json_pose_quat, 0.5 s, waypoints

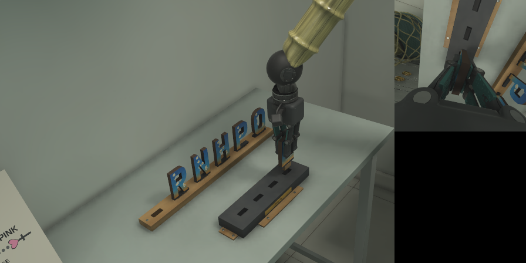R 629 -146 975, 0 0 -100, 87 -48 0, 11. Camera 532 886 1704, 26 -80 -54, -96 -24 -12
{"arm": {"position": [0.629, -0.146, 0.975], "rotation": [0.001, -0.862, -0.508, -0.001], "gripper": 0.011}}

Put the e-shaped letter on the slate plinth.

{"arm": {"position": [0.628, -0.146, 0.950], "rotation": [0.000, -0.862, -0.508, -0.002], "gripper": 0.000}}
